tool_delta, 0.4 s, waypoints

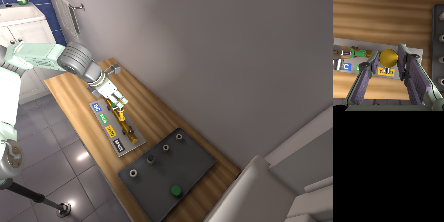R -148 488 471, 31 90 29, 69 0 -73, 34. Base. Camera 688, 8 75 65, 99 -10 0

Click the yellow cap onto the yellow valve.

R501500497500501500522 B500500500
